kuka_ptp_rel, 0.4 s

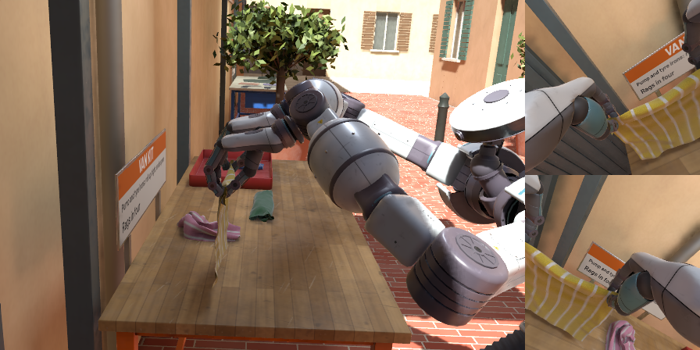R joints 148 38 -89 108 58 -80 73, 822 -59 1126, 32 -1 -95, 95 -1 32, 0, tips 22 52 151, 29 71 154, 6 72 153. L joints 131 48 -66 110 54 -85 56, 824 174 1129, 32 1 -95, -95 1 -32, 0, tips 22 -51 152, 30 -71 154, 6 -69 153. Torso joints 268. Base. Camera 758 1289 1459, -1 -97 -26, -100 0 4

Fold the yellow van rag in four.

R: PTP_REL {A1 1.23, A2 3.86, A3 -0.85, A4 10.22, A5 -4.87, A6 -2.06, A7 6.25}
R: GRIP(0.1)
L: PTP_REL {A1 -0.58, A2 3.60, A3 0.11, A4 10.09, A5 -3.98, A6 -0.90, A7 6.05}
